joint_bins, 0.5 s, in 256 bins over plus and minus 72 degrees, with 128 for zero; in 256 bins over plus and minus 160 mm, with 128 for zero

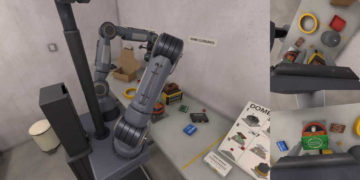R joints -32 39 12 101 -27 57 60, 376 42 1017, 1 0 -100, 0 100 0, 89. L joints -16 24 -14 82 -20 80 -57, 483 259 1131, -5 10 -99, 91 42 -1, 60. Torso joints 574. Base. Camera -82 -534 1548, 39 74 -54, 86 -50 -7

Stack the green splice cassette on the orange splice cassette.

128 128 128 128 128 128 128 184 128 128 128 128 128 128 128 138 128 128 128 128
